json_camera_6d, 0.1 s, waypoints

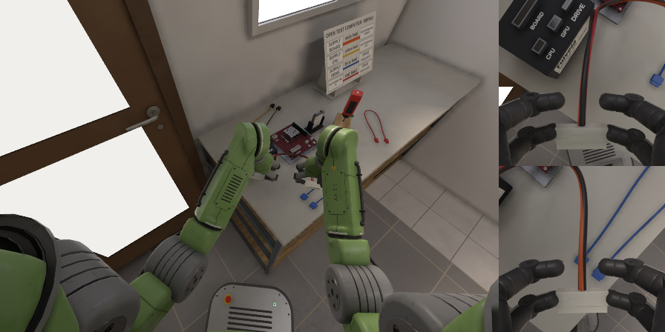R 221 47 711, 5 40 92, 98 16 -12, 31, tips 18 -23 130, 18 23 130, -18 31 132, -18 -31 132. L 36 14 700, 13 29 95, 93 30 -22, 31, tips 18 23 131, 18 -24 130, -18 -31 132, -18 31 132. Base. Camera 1586, 0 -58 -82
{"right": {"position": [0.221, 0.047, 0.711], "rotation": [0.196, -0.904, 0.380, 0.979, 0.162, -0.121], "gripper": 0.031, "thumb": [0.018, -0.023, 0.130], "index": [0.018, 0.023, 0.130], "middle": [-0.018, 0.031, 0.132], "ring": [-0.018, -0.031, 0.132]}, "left": {"position": [0.036, 0.014, 0.700], "rotation": [0.352, -0.907, 0.230, 0.927, 0.304, -0.221], "gripper": 0.031, "thumb": [0.018, 0.023, 0.131], "index": [0.018, -0.024, 0.130], "middle": [-0.018, -0.031, 0.132], "ring": [-0.018, 0.031, 0.132]}, "base": [0.000, 0.000, 0.000]}

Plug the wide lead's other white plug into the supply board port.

{"right": {"position": [0.216, 0.036, 0.709], "rotation": [0.169, -0.955, 0.243, 0.984, 0.149, -0.101], "gripper": 0.031, "thumb": [0.018, -0.023, 0.130], "index": [0.018, 0.024, 0.130], "middle": [-0.018, -0.003, 0.113], "ring": [-0.018, 0.003, 0.112]}, "left": {"position": [0.028, 0.004, 0.698], "rotation": [0.277, -0.953, 0.119, 0.950, 0.253, -0.185], "gripper": 0.031, "thumb": [0.018, 0.024, 0.131], "index": [0.018, -0.024, 0.130], "middle": [-0.018, 0.004, 0.113], "ring": [-0.018, -0.004, 0.113]}, "base": [0.000, -0.001, 0.001]}
